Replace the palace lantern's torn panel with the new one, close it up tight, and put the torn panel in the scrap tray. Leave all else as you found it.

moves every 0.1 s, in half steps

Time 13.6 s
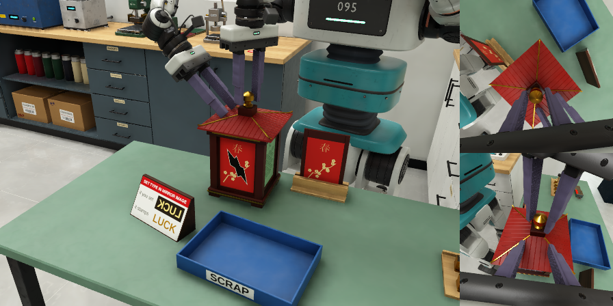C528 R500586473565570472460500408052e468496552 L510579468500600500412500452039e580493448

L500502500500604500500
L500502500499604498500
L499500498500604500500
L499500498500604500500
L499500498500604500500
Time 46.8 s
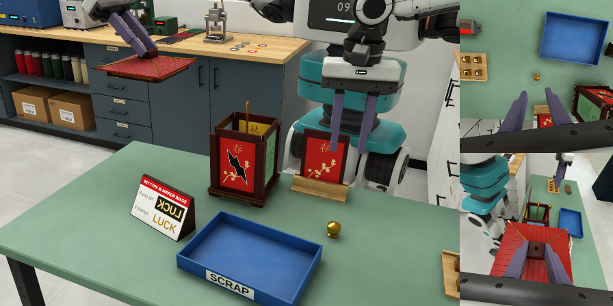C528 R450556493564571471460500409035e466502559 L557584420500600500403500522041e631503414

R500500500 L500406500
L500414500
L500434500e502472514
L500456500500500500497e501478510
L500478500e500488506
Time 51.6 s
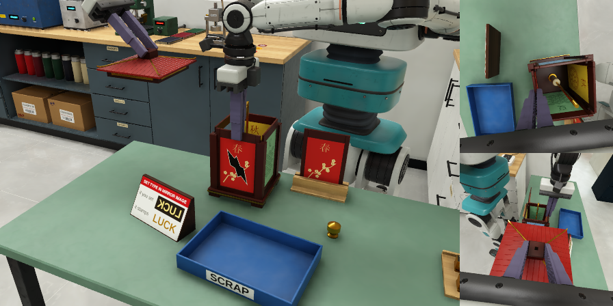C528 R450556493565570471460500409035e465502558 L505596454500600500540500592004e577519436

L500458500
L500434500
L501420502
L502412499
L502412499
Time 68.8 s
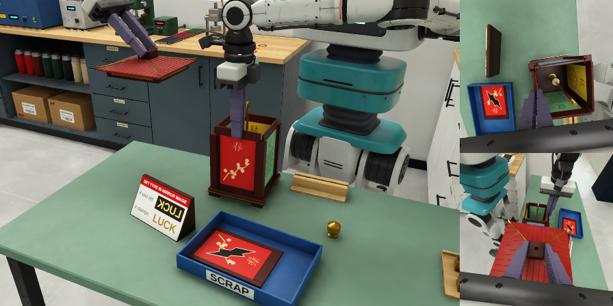C528 R450556494565570471460500409035e465502558 L504595454500600500540500592004e577520436

L500508500
hold
hold
hold
hold
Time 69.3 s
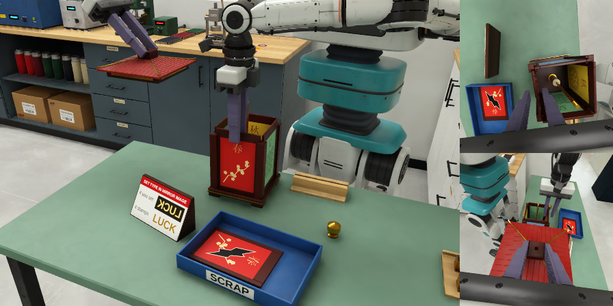C528 R450556494565570471460500409035e465502558 L504597454500600500540500592028e577521436

hold
hold
R504498499 L500496500
R520498491 L500478500
R541500483 L504458499500498500503e507470502
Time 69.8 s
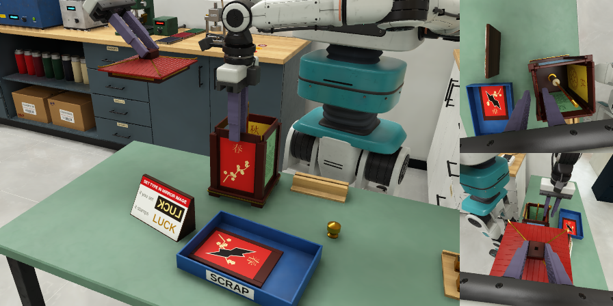C528 R451556493565570471460500409035e466501559 L504595454500600500540500592028e577520436

R567500472 L518438490500488500500
R585500464 L535430478500474500508
R596498458 L558446460500456500500
R599498455500500500500 L577470447500442500506
R601500454 L586498442500434500500
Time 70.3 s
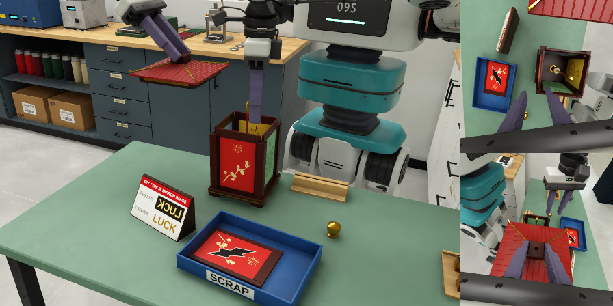C528 R474557483565571471460500409035e470495565 L516581447500600500509500600042e589509428

R601500456500500500500e510480499 L588520442500432500505
R601500456e510480492 L586534442501432497500
R601500456e513476481 L583542444501434497504
R599502455e514476472 L579550445499434498500
R593506457e512478467 L576558448500432500500
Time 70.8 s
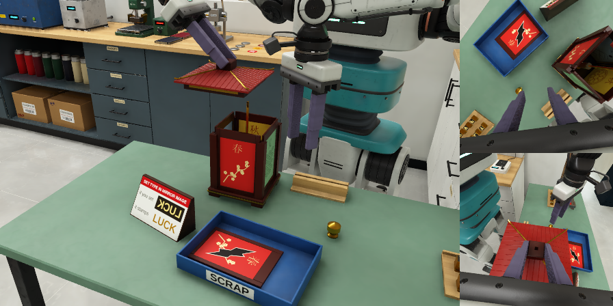C528 R499557473564571472460500408035e473488562 L537588433500600500454500589051e612508416

R566526470e503492470 L571568454500432500500
R537544484e487516479 L564576458500436500500
R515550493e478532490 L551580464499444498500
R503542497e483528493 L541580470499454498500
R500522500e492514496 L526578483500472500500
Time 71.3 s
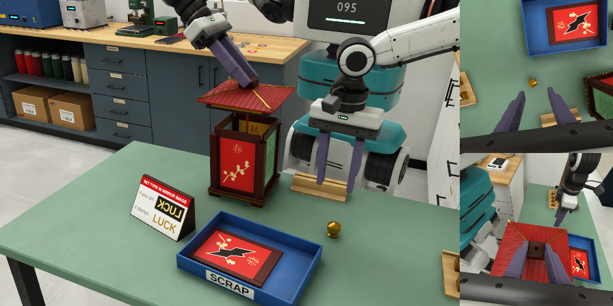C528 R512568468565571471460500409035e471492557 L556611421500600500411500545051e625516411

L512572492500488500500
R498500501 L503558497
R498500501 L500546500
L498526501498500501500
hold
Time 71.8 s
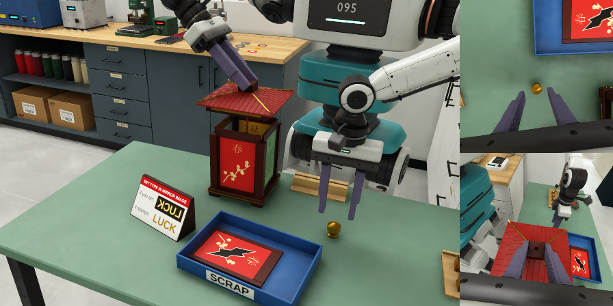C528 R512569468565571471460500409035e471492557 L557625420500600500408500540051e623523410

hold
hold
hold
R500502500 L502502499
R500506500 L502506499
R500510500 L500510500
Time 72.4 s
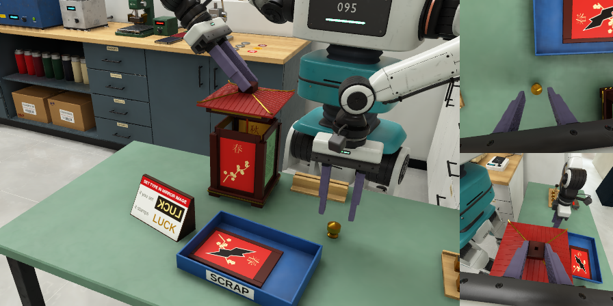C528 R512569468565571471460500409035e470492556 L558626420500600499408500540051e623523410

R500510500 L500510500
R500510500 L500510500
R500510500 L500512500
R500510500 L499512498502500499500
R500510500 L499512498
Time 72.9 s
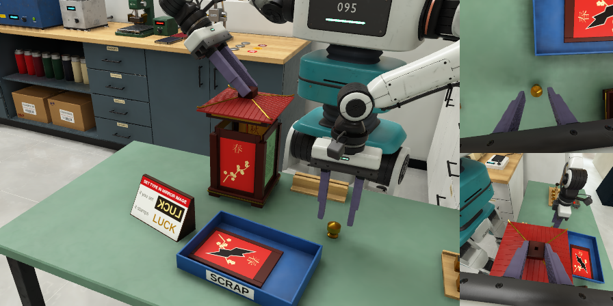C528 R512573468565571471460500409035e470493555 L557629420500600500408500540051e623525410

R500510500 L500510500
R500510500 L503510501
R500512500 L500510500
R500512500 L500512500
R500510500 L500512500
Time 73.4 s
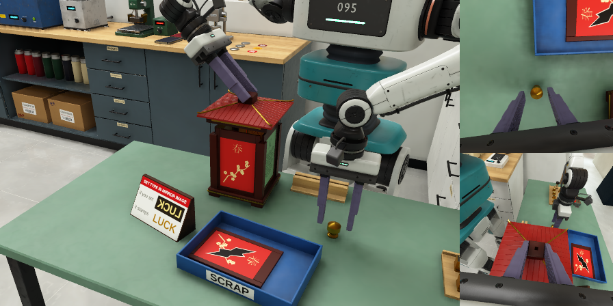C528 R512576467565571471460500409035e469495554 L558632420500600500408500540051e622527410

R501508502 L500510500
R501510502 L500510500
R498510501 L500510500
R498510501 L500510500
R499510498 L500510500
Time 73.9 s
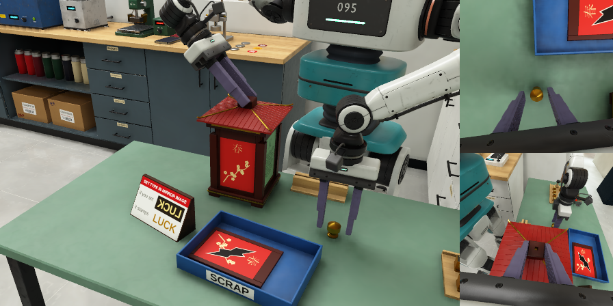C528 R512579468565571471460500409035e469496554 L558635420500600500408500540051e621529410

R500510500 L500510500
R500510500 L500512500
R500510500 L500512500
R500510500 L500508500500500500460
R500510500 L500502500500500500460
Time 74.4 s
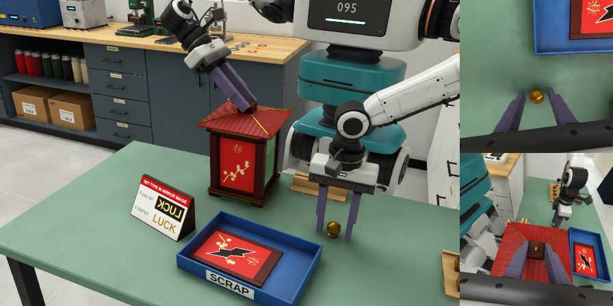C528 R512582468565571471460500408035e468497553 L558637420500600500408500540051e620530410

R500510500 L500500500500500500460
R500510500
L500500500500500500460
L500500500500500500490
L500500500500500500490
L500500500500500500490
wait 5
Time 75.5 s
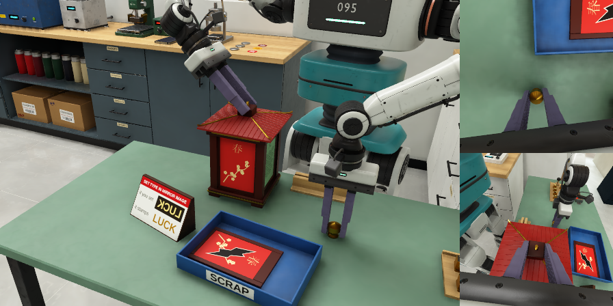C528 R512583468565571471460500409035e467498552 L558637420501600500408500540028e620530410

R501502502500500500516 L500478500e506478500
L500456500
L500432500
L498418501
L493408504500498500500
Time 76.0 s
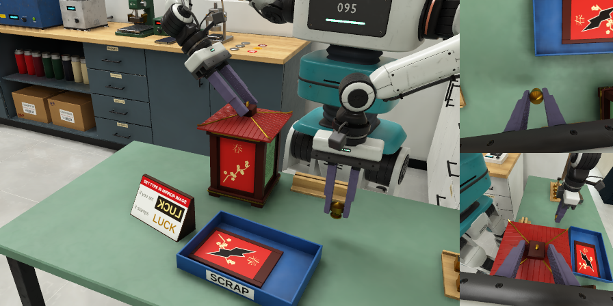C528 R512584468565571471460500409051e467498552 L557621420500600500408500540028e624522410

L491408511500496500500
L480410523500492500500
R498498501 L469414533500488500500
R485496505 L456420546500484500500e460454519
R472494511 L448426553502482499500e449454525
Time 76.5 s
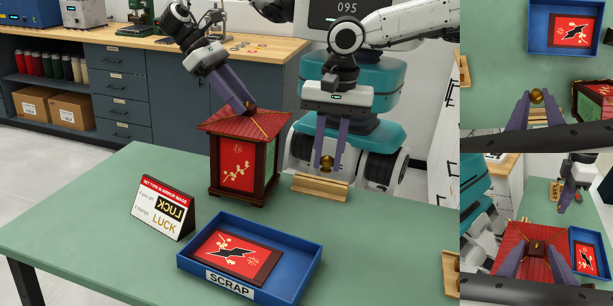C528 R510583468565571471460500409051e467498553 L549598428500600500404500530028e621510413

R463494516 L443430558502480499500
R458494518 L442434561500480500500
R461492517 L441438564500480500500
R469492514500498500500 L440442566500480500500
R484496509 L438442567500480500500
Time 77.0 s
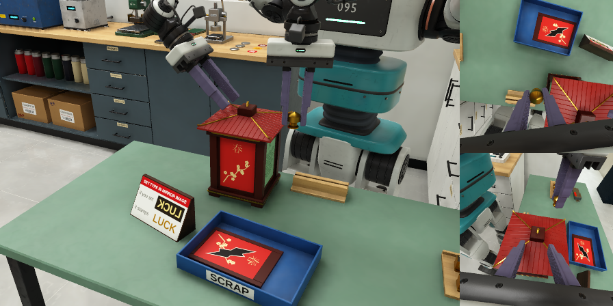C528 R500581472565571471460500408051e467499558 L532581445500600500401500511028e605500422

R494500502 L436444567500480500500
L434450570501480502500
L434456570501480502500
L434464570500482500500
L437476565500482500500
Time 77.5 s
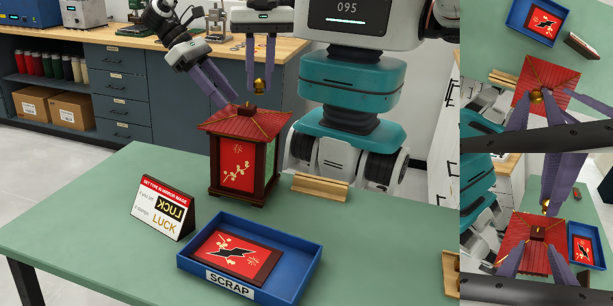C528 R500581473565571472460500408051e467499558 L514569464501600500400501492028e587496438

L459502543501488502500
L483524518
R502500499 L497524503
hold
hold
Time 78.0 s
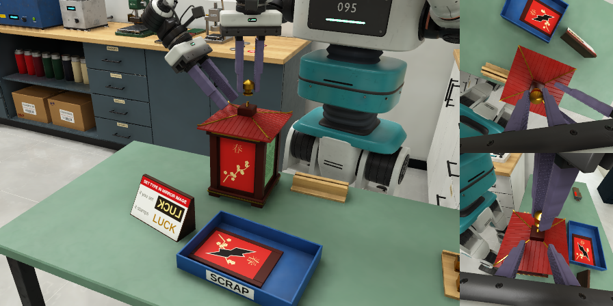C528 R500581473565571472460500408051e467499558 L510572468500600501401500489028e581497443

hold
hold
L499504498
L500508500
L500512500
L500512500498500501500
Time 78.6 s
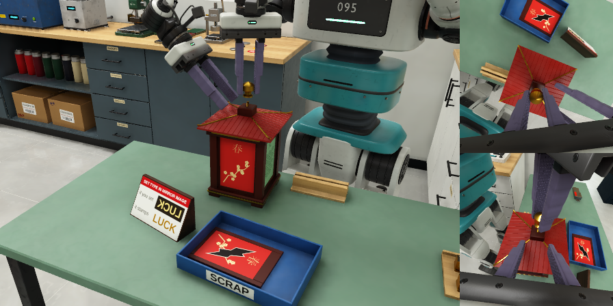C528 R500581473565571472460500408051e467499558 L510574468500600501401500489028e581498442

L500510500
L501510502
L501510502
L500510500
L500510500
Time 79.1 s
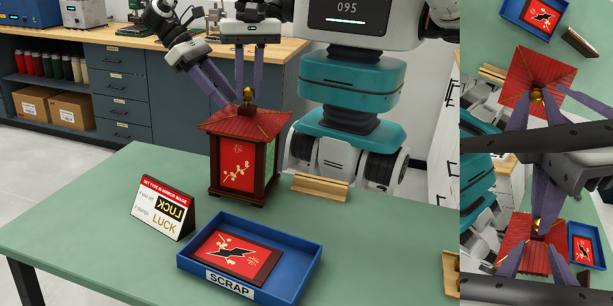C528 R500581473565571472460500408051e467499558 L510577468500600500401500489028e580499442

L500512500
L500510500
hold
hold
R500508500 L500500500500544500500
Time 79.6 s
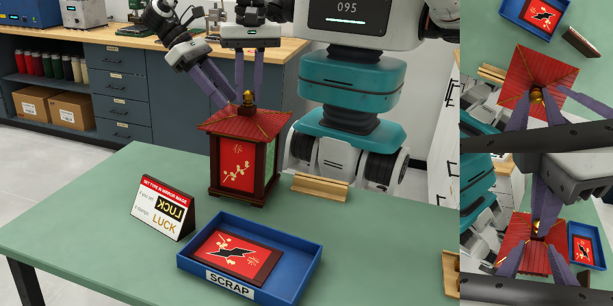C528 R500581473565571472460500408051e467499558 L510578468500600500401500489028e580500442

R500516500 L500502500500590500500
R500518500 L500502500500608500500
R500518500 L500500500500610500500
R498518501 L499500498500610500500
R498516501 L500502500500608500500
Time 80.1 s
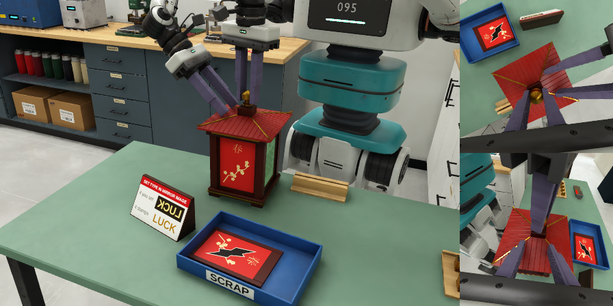C528 R500586473565571472460500408051e466501557 L510578468500600500426500567028e579505439

R500510500 L500502500499608498500
L499502498499610498500
L499502498500610500500
L499500498500608500500
L499500498499608498500e497510499
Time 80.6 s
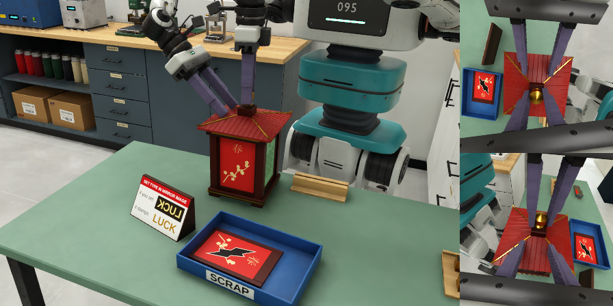C528 R500586473565570472460500408051e465502556 L510578468500600500528500596028e579511437

R500508500501502502500e497506503 L499500498500610500500
L499502498500610500500
L499502498499608498500
L499500498500608500500
L499500498500610500500
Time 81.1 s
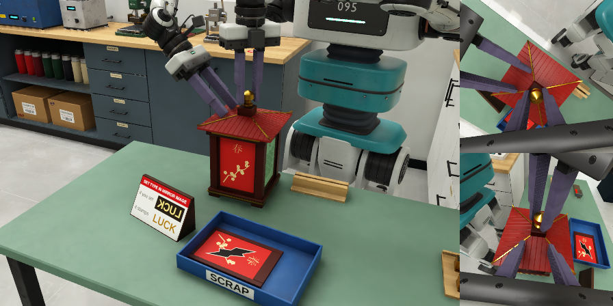C528 R500586473565571471460500409051e465502557 L510579468500600500597500525028e578514436

L499500498499610498500
L499500498500610500500
L499502498500608500500
L499502498499608498500
L499500498500610500500
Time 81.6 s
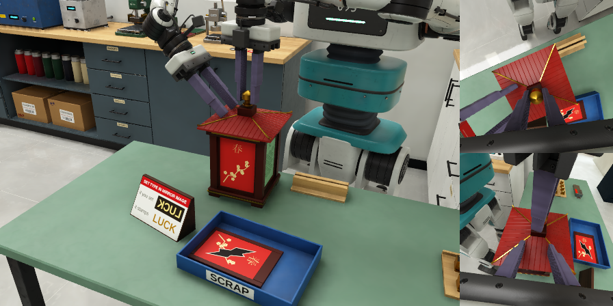C528 R500586473565571471460500409051e465502557 L510579468500600500579500438028e578517435

L499500498500610500500
L499500498499610498500
L499500498500604500500
L499500498500574500500
L499502498500542500511
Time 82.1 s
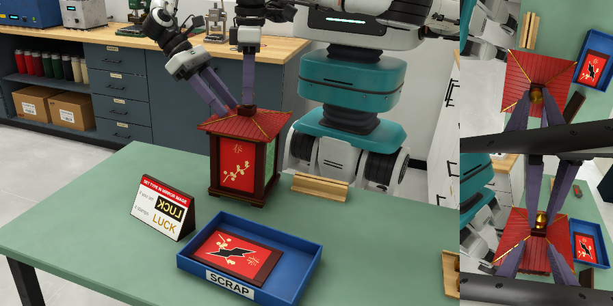C528 R500586473565571471460500409051e465502557 L510579468500600500488500401028e577520435

L499502498500518500500
hold
hold
L499500503500492500500
L498500501500456500500
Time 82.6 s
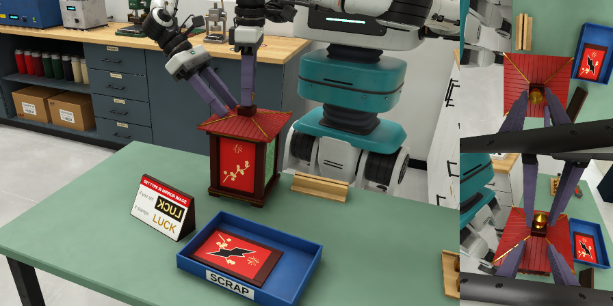C528 R500586473565571471460500409051e465502557 L510579468500600500481500402039e577520435

L500500500500416500500
L500500500500396500500
L500500500500394500500
L499500498500394500500
L499500498500392500500e501482504
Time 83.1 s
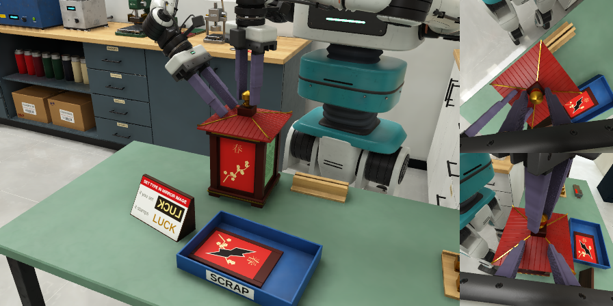C528 R500586473565571471460500409051e465502557 L511579468500600500566500425039e578518435

L499500498500392500500
L498500501500394500500
L498502501500394500500
L500500500501392502500
L500500500501392502500
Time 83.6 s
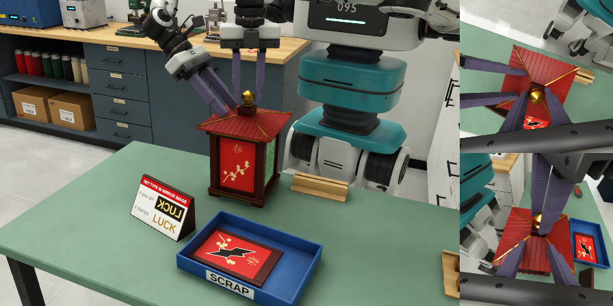C528 R500586473565571471460500409051e465502557 L510579468500600500599500516039e578514436

L500500500500394500500
L498502501500394500500
L499500498500392500500
L499500498500392500500
L499500498500394500500
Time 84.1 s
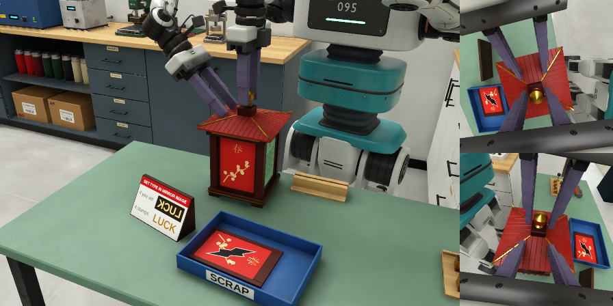C528 R500586473565571471460500409051e465502557 L510579468500600500538500592039e578511437

L500502500500394500500
L500500500500394500500
L500500500500394500500
L497500499498392501500e502474512
L500500500498392501500
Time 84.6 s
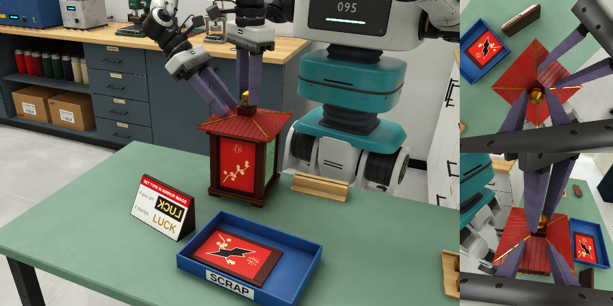C528 R500586473565571471460500409051e465502557 L510579468501600500443501582039e579506439

L500500500501394502500
L499500498501394502500
L499500496500392500500
L498500501500392500500
L500500500500400500461
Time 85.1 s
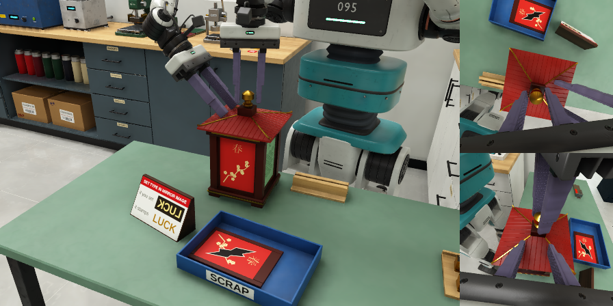C528 R500586473565571471460500409051e465502557 L510579468500600500400500495039e580500442

L500502500500438500500
L500502500500476500500
hold
hold
hold
hold
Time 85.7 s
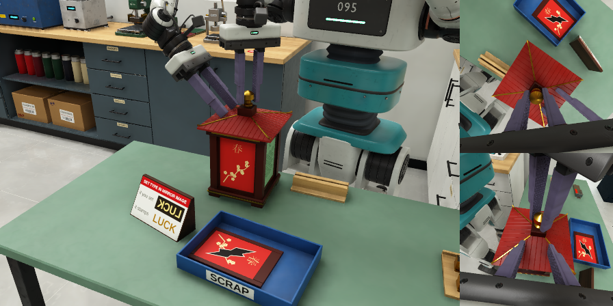C528 R500586473565571471460500409051e465502557 L510579468500600499406500467028e580499443

L499500498500544500500
L499500498500588500500
L499500498500604500500
L500500500499604498500
L500500500499606498500
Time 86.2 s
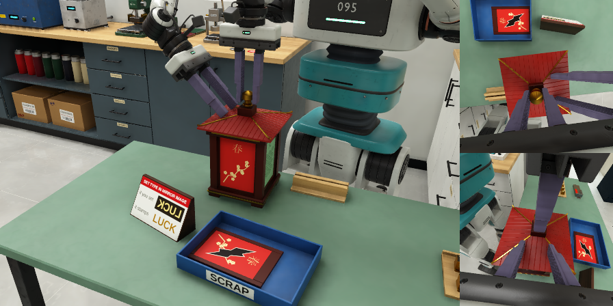C528 R500586473565571471460500409051e465502557 L510579468500600499411500546028e580503440

L500500500501606497500
L500500500501606497500
L499500498500604500500
L499500498500604500500
L499500498499606498500
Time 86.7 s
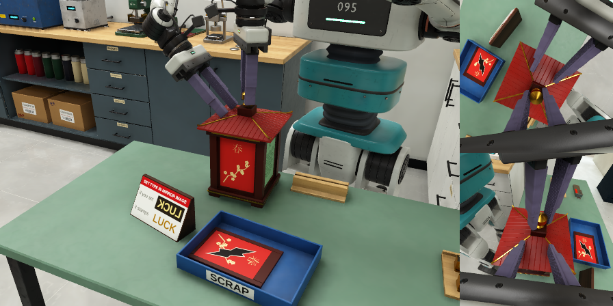C528 R500586473565571471460500409051e465502557 L510579468500600500480500598028e579509438

L499500498500606500500
L499500498500604500500
L499500498499604498500
L499500498500606500500
L499500498500606500500
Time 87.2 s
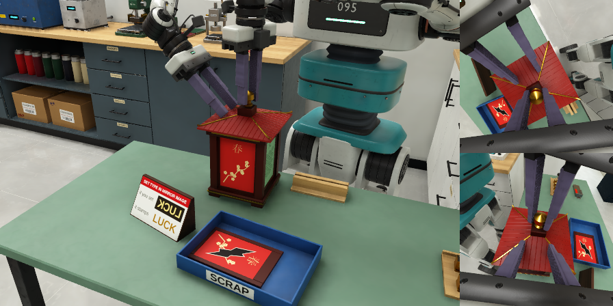C528 R500586473565571471460500409051e465502557 L510579468500600500578500563028e578513436

L499500498499606498500
L499500498500604500500
L499500498500604500500
L499500498499606498500
L499500498499606498500
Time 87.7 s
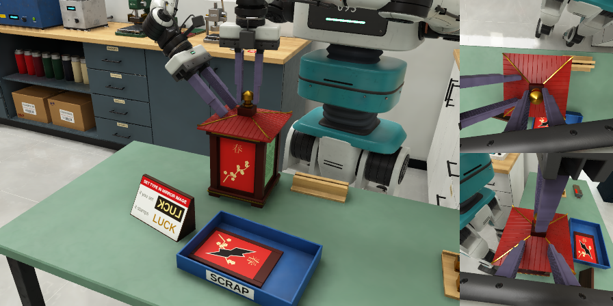C528 R500586473565571471460500409051e465502557 L510579468500600500598500479028e578517436

L499500498500606500500
L499500498499606498500
L499500498499604498500
L499500498500604500500
L499500498500606500500
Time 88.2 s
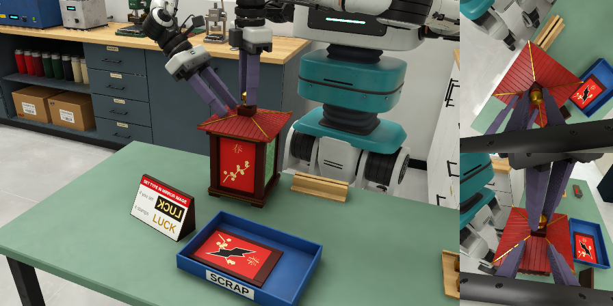C528 R500586473565571471460500409051e465502557 L510579468500600500527500404028e577519435

L499500498500600500500
L499500498500572500500
L499500498500542500511
L499500498500518500500
hold
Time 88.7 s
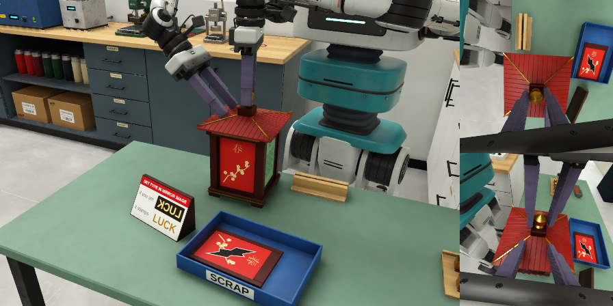C528 R500586473565571471460500409051e465502557 L510579468500600500480500402039e577521435

L500500500500500500500
L499500503500492500500
L498500501500456500500
L500502500500416500500e501486502
L500502500500396500500
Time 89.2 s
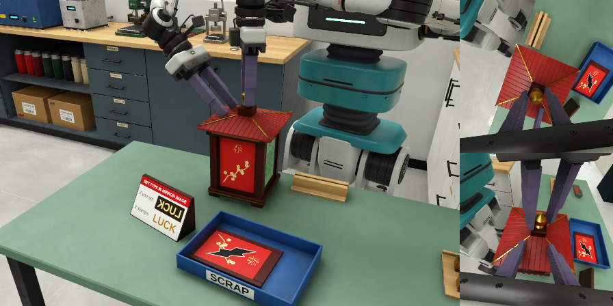C528 R500586473565571471460500409051e465502557 L510579468500600500522500402039e577519435

L500500500500392500500
L499500498500392500500
L499500498500394500500
L498500501500394500500
L498500501500394500500
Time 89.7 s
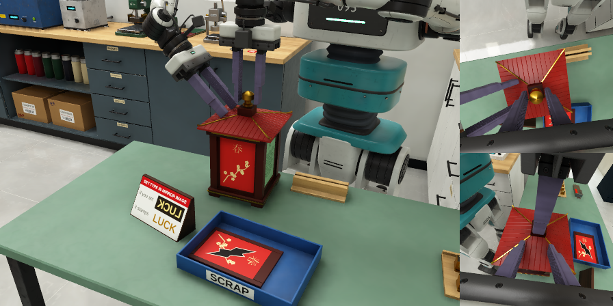C528 R500586473565571471460500409051e465502557 L510579468500600499594499467039e578516436

L500500500500394500500
L500502500501392502500
L500502500501392502500
L499500498500394500500
L499500498500394500500
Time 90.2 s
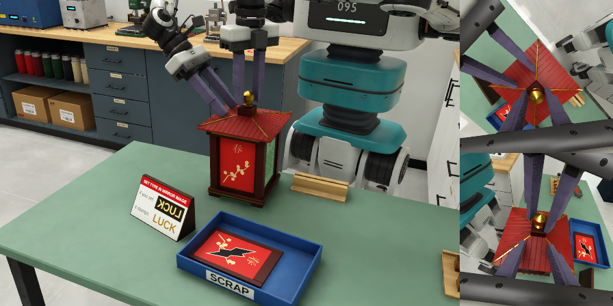C528 R500586473565571471460500409051e465502557 L510579468500600499579500562039e578514436

L500500500500392500500
L499500498500392500500
L497500499500394500500e502478508
L498500501501394502500
L500500500500394500500
